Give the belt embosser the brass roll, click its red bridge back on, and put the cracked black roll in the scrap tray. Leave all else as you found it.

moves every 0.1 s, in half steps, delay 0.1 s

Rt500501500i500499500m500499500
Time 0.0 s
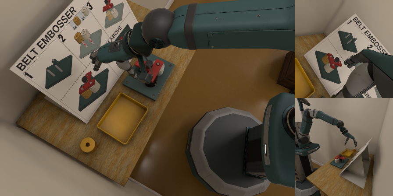C569 R480634320500600500403500522096t515488623i521606624m504606625e592559299

R510500506508492502500t500512501i500488501m500488500
R528498515522478507500t500512501i500486501
R542500519532468511500t500514501i500487500m500488500
R547508521538466511500t500512500i500488500m500488500
R547514525542466509500t500512500i500488500m500488500
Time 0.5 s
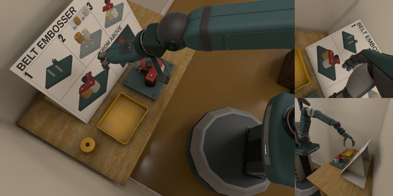C569 R486634324493598517400492505073t515503625i521589625m504592625e598556298

R547516525544466509500t500510500i500495500m500488500
R549518525546468507500t500504500i500495500m500495500
R549520525546470507500t500503500m500496500
R549522527548472505500m500499500
R549524527550474505500t501510499i500493499m500495499
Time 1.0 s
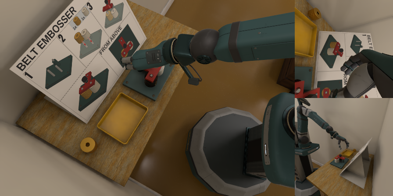C569 R499639333473580554406490467050t515514624i521579625m504579625e612551296

R545526525546478505500t500504500i500497500m500498500
R539530523540482503500t500499500i500501500m499500500
R526522517528488501500m500502500
R512510508512496500500m500501500
Ri500501500
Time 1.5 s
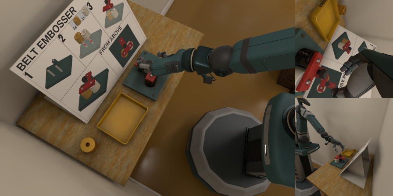C569 R507644338462560571412500452047t515516624i521577625m504578625e614550296

hold
Rt500502500i500499500m500499500
R498512502t500504500i500498500
R496532502t501513498i500492499m500496499
R494544500t500505500i500497500m500498500
R494546500t501512498i500492499m500495499
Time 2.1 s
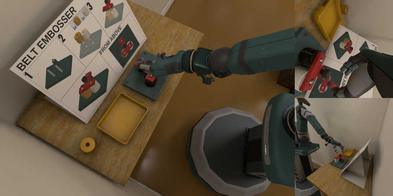C569 R507648338462560571412500453036t516523624i521573625m504576625e609552297

R498542500t499495501i500502501m500499501
R500536500
R500524500
hold
hold
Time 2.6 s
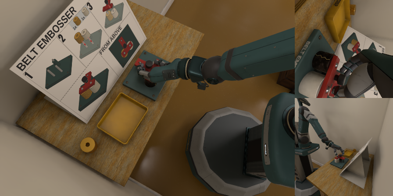C569 R506657338462560571412500453039t515520624i521574626m504574626e603554299

Rt500502500i500498500m500498500
Rt500506500i500494500m500494500
Ri500494500
Rt500505500i500494500m500494500
Rt500504500i500493500m500494500
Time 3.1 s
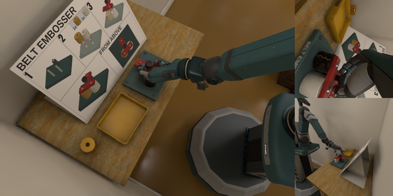C569 R506657338462560571412500453029t515525624i521569626m504569626e603554299

Rt500504500i500494500m500494500
Rt500505500i500498500m500499500
Rt500505500i500499499m500500499
R502500500t500505498i500493498m500496498
Rt501514495i499486496m500491497
Rt503523491i499480493m501488496
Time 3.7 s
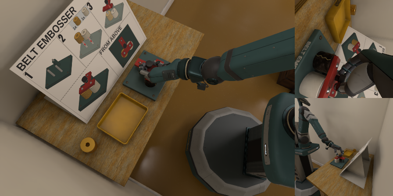C569 R506657338462560571412500453020t515530624i521564626m504565625e603554299

Rt503525491i499480493m501488496
Rt503525491i499483494
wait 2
R502496498
R500490498
R500486498
R500480498
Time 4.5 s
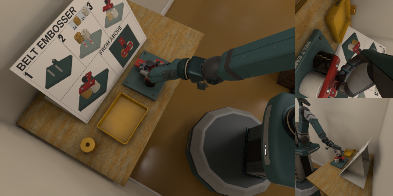C569 R506657338462560571412500453017t515531624i522561625m504565626e603554299

R502486498t502521493i499487495m500490496
Rt501517494i499489496m500491496
hold
hold
R500498500m501492497
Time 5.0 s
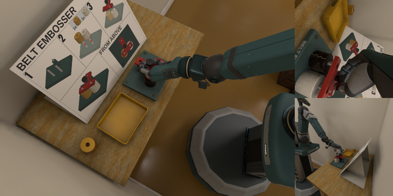C569 R506654338462560571412500453017t515530624i521560625m503564626e605553299

R500486500t501515495i499492497m501493497
R500474504t501513496i499493498m501494498
R505466524500504500500t501512497i499494498
R511470546500510500500
R516490568500514500500t500513496i500494498
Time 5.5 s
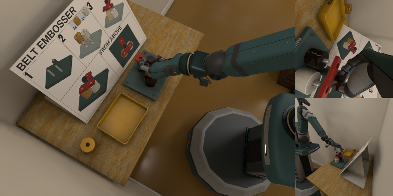C569 R507650340463560571411500454018t516529624i521560625m504564626e608552298

R520512585500518500500t500515496
R522528591500518500500i500493498
R524536589500518500500t500514496i499494498
R524542587500518500500
R522546585502516500500
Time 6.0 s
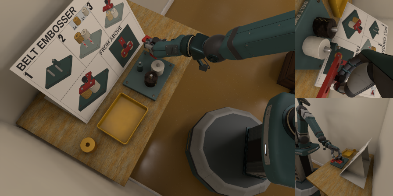C569 R512653361475560576405500468018t516529624i521560625m504564626e605554304

R520552581502516500500
R518556571500514500500
R513548548500510500500
R509538526
R504528510t499513496
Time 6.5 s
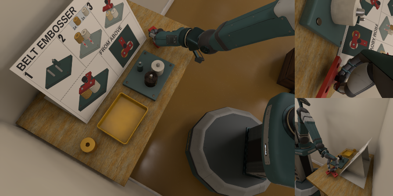C569 R517667380485560579402500481018t516529624i521560625m504564626e595561316

R502520502
R502512500
hold
hold
hold
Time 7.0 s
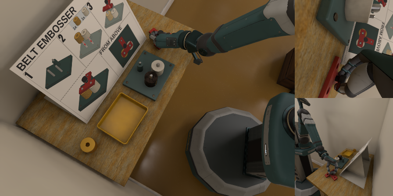C569 R517671381485559579402500481018t514530624i521560625m504564626e593564319

Ri499503500m500493497
hold
Ri498503500
Rt501511497i498503500
Ri499503500
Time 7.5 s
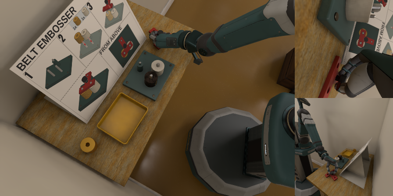C569 R517672381485560579402500481018t514531624i520563625m503566626e593564319

Ri500503500
Rt501509498i501503500
hold
Ri501503500
hold
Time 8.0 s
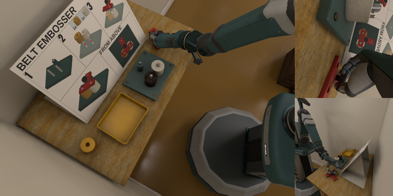C569 R517672381485560579402500481021t515531624i521569625m504566626e593564319

Ri500503500
Ri500503500
Rt500507499m500493498
Rt500502499i500499500m500498499
R500498500t500499500i500499500m500501500
Rt500497500i500502500m500503500
Rt500495500i500505500m500505500
R500498500t500480500i500516500m501516499
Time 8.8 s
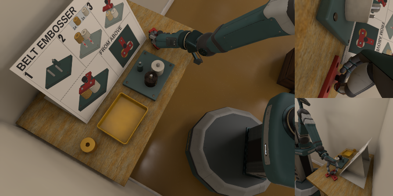C569 R517671381485560579402500481027t515529624i521573625m503569626e593564318

R500494500i500512500m501515499
R500474500i500505500
R498452494
R495444468490500500500i500499500
R490448440480498499500
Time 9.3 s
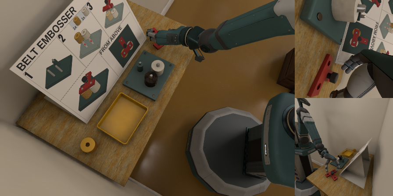C569 R517664380485560578402500481059t515510624i521584625m504584626e596561316

R484456416474498499500
R481468403470498497500
R479478397468498495500m500499500
R479484393468500493500
R479492393468500493500
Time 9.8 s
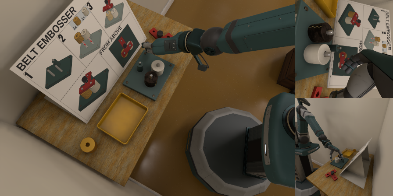C569 R513656355486578560402497480059t515510624i521584625m504584626e606554304

R477498393470500491500
R477510403474500491500
R480522419478500491500
R489536450
R495540478494500500500
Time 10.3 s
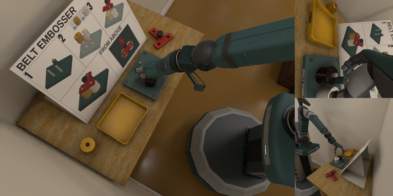C569 R508660331492591541402500480059t515510624i521584625m504584626e604553298

R498542492
R500538496
R500524498500500500500
hold
hold
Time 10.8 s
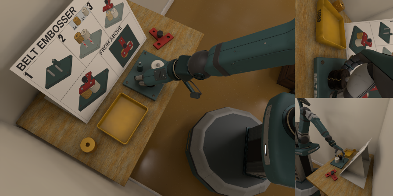C569 R508667330492591540402500481059t515510624i521584625m504584626e599555300

hold
Rt500506500i500495500m500495500
hold
Ri500495500m500495499
Rt500504500i501495500m500495499
Rt500504500i501495500m500495500
Rt500504500i500499500m500499500
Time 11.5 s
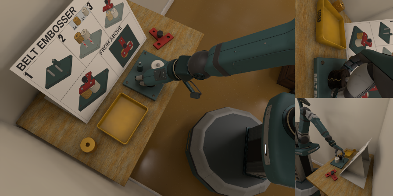C569 R508667330492591540402500481046t515516624i521577625m504577625e600555300

Rt500504500i500501500m500502500
Ri500497500m500498500
Rt501511498i500490499m500495499
Rt502519496i499485497m500492498
R500488500t502520495i499485497m500492498
R500466500t502521495i499484497m500491498
R500446500t501521495
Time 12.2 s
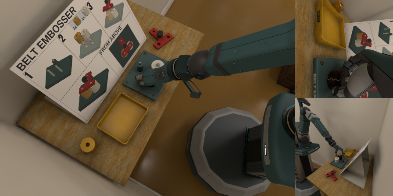C569 R508665330492592540402500481041t516520624i521575625m504575625e601554299

R500438500
R508436508500502500500
R519438523500506500500
R539454541500512500500
R554478561500516500500
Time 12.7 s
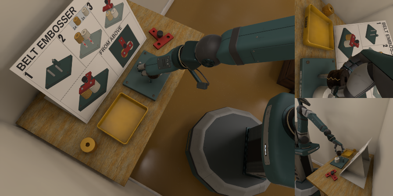C569 R511651333493591540401500484040t516520624i521575626m504575625e610551297

R560498572500520500500
R564510576500522500500
R564520576502522500500t499521495
R562532574502520498500
R558544568500520498500
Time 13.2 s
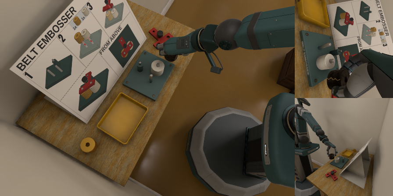C569 R527653351500592540400499502040t516520624i521575626m504575625e617550298

R550558559500518500500
R537560545502512500500
R521554525
R510540510502502500500
R506526504500502500500
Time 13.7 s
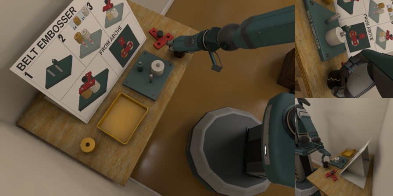C569 R536668362505591540401500513040t515520624i521575626m504575625e611552305

R504514502
hold
R500500500
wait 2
Rt499511498i500492499m500496499
Rt501500500i500499500m500499500
R500498500t500498500i500502500m500502500
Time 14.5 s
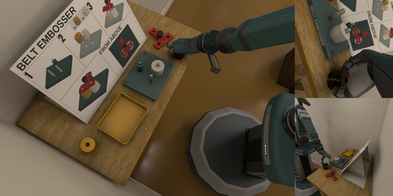C569 R537671362506591540401500514041t515519624i521575626m504575625e608554307

R500494500t500496500i500504500m500504500
R498472498t500491500i500509500m500509500
R494448490500496500500i500507500
R477438469500490500500t500495500m500504500
R455438447500484500500
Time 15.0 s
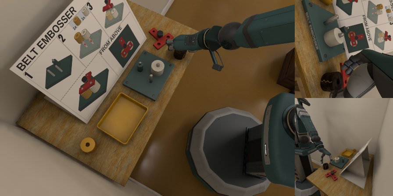C569 R534661359504591540401500511060t515510624i521584626m504584626e614551302

R440452430500478500500i500499500
R434468422500476500500
R430478418498476500500
R430484414498476500500
R428490410498476500500
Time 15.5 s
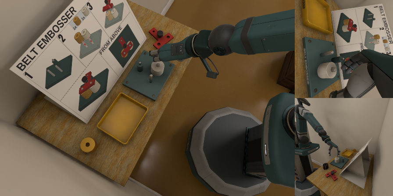C569 R517652340496591541401500490060t515509624i521583626m504584626e613551297

R428494410498478500500
R428496412498478502500
R428498412500478502500
R428502410500478500500
R428504410498480500500
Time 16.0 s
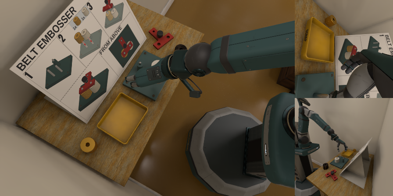C569 R498651317488591539405501470060t515509624i521583626m504584626e603553295

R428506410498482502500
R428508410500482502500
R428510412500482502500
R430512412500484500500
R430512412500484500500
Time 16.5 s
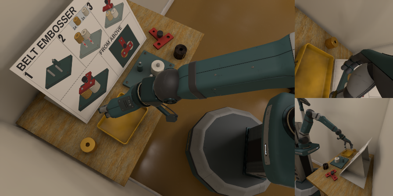C569 R481652297483591537410501456060t515509624i521583626m504584626e592558292

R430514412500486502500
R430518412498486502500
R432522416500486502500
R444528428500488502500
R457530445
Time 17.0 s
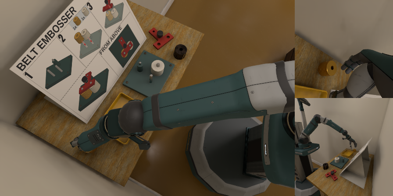C569 R462657275478591534417501444060t515509624i521583626m504584626e577569285

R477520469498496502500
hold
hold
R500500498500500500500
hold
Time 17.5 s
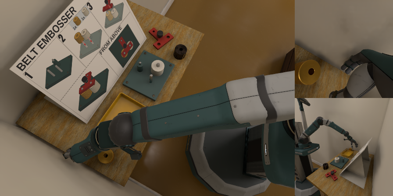C569 R458660270477591533418500442060t515509624i521583626m504584626e572574282

hold
R526492501
R554488497500498500500
R576488484500496500500
R579498472500494500500
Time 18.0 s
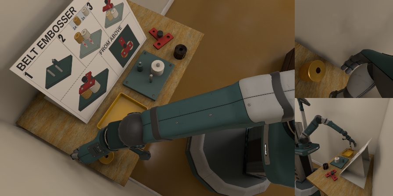C569 R466658269476591533419500441060t515509624i521583626m504584626e576570282

R551518463500492500500
R515536464500494498500
R497544478500496498500
R494540490
R498536496
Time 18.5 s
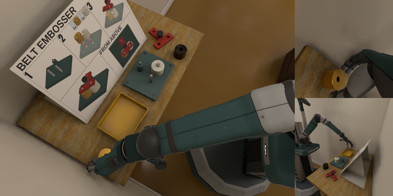C569 R474666262474591532422500437060t515509624i521583626m504584626e580567280

R500534498
R500520500
hold
hold
Rt500505500i500496500m500495500
hold
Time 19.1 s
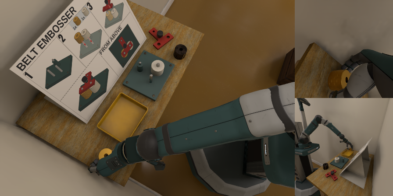C569 R473671261474591531422500437059t515509624i521583626m504584626e577569279

Rt500505500i500496500m500495500
Rt500504500i500495500m500494500
Rt500504500i500495500m500494500
Rt500504500i500494500m500499500
Rt500504500i500499499
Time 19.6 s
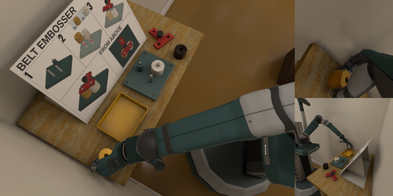C569 R473671261474591531422500437046t515516624i521577626m504576626e577569279

Rt500503500i500497499m501497499
Rt501511498i499491498m501493498
Rt501519496i499485497m500491497
R502496500t501521495i499484497m500491498
R502476502t502521495m500490498
R506450510500502500500
R515434532500506500500t501522495
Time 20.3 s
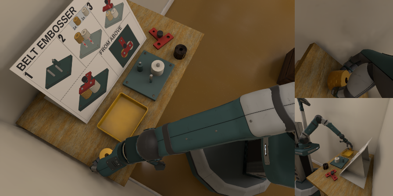C569 R474668262475591532422500437041t516519624i521574625m504574625e579567280

R529430555500510500500t500522495m501492498
R536440571500512500500
R542452581500514500500
R542464587500516500500
R542468589500516500500
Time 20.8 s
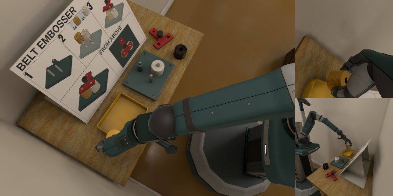C569 R481655276477592533417500444041t516518624i521574625m504574626e590559285

R544474591502516500500
R544478591502516500500
R544482593500518498500
R544484593500520498500
R546486593500520500500
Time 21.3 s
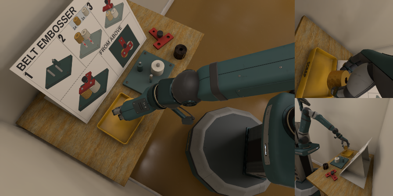C569 R493649299483592536409500458041t516518624i521574625m504574626e602554291

R546490595502520500500t499522495i500485497
R546496595502520500500
R544502591500520500500
R534512571500516500500
R523520549502510500500
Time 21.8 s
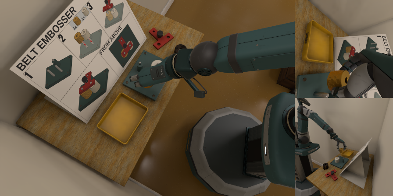C569 R505648323490592539403500476041t515518624i522574625m504574626e610551295

R511514526
hold
hold
hold
hold
hold
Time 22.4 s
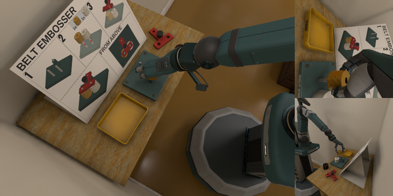C569 R508651329492591540402500480041t515518624i522574625m504574626e609551296

R498504500
R496510500
R498514500
R500518500
R502528500
R502536500
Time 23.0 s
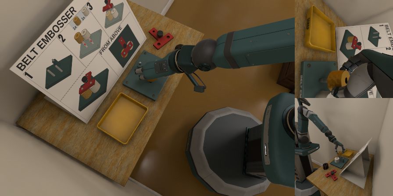C569 R508656330492591540402500480041t515518624i522574625m504574626e606553298

R500540500
R500540500
R500532500
R502520500
R502508500
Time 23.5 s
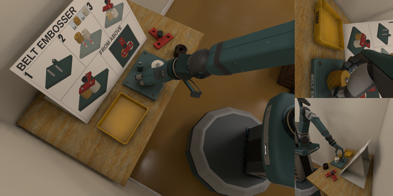C569 R508666330492591540402500480041t515518624i522574625m505574626e600555299

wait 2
R500500500t501511498i499493499m500496499
R500498500t501500500i500500501m500499500
Rt500498500i500502500m500502500
R500494500t500496500i500504500m500504500
R500476502t499492499i500510499m500510499
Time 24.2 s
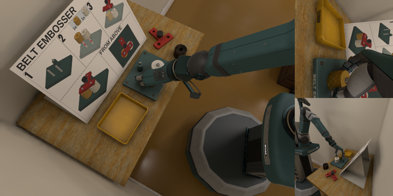C569 R508667329492591540402500480045t516516624i522576626m504576626e600555299

R502458506t499492500
R507446526506500502500t500496500i500505500m500505500
R513446550512500504500i499501500
R516460572518500506500t500501500m500499500
R518478584524500507500
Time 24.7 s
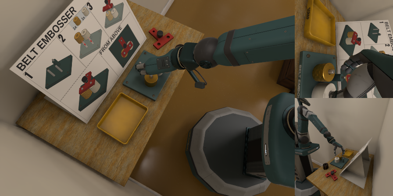C569 R509655337489588546402498480061t515509624i521584625m504585626e607552298

R520494591526500507500
R522502593526502507500
R522510595528502505500
R520514595528502505500
R520520593528502503500
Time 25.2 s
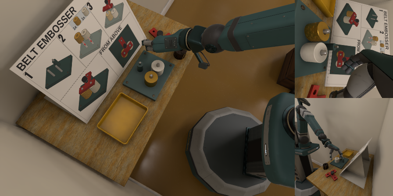C569 R514654362485574565402498480060t515509624i521584625m504584625e607553303

R520522589528502503500
R516524572524502501500
R513522552516502500500
R507514528510502500500
R504506510504500500500
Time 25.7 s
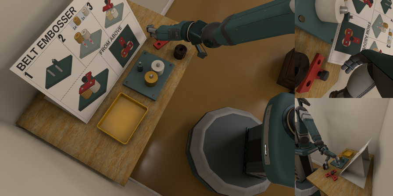C569 R517659381485560579402500481060t515509624i521584625m504584625e600558313

R502500502
hold
R502502500t500506500i500495500m500495500
R500516500
R498532500i500495500m500495500
R496540500t500504500i500495500m500495500
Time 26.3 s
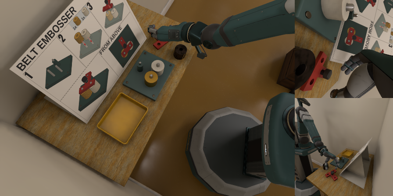C569 R518662381485560579402500481051t515514624i521580625m504580625e599559314

R498536500t500504500i500495500m500495500
R500532500t500504500
R500528500m500499500
Rt501509499i500494499m500497499
R500504498t500502500i500498500m500499500
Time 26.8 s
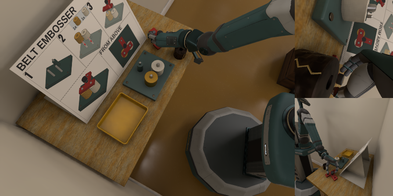C569 R517670381485560579402500481041t515519624i521574625m504574625e594563318

Rt500499500i500501500m500501500
R500500500
Rt500503500i500496500m500495500
Ri500496500m500495500
Ri500496500m500495500
Rt500503500i500496500m500495500
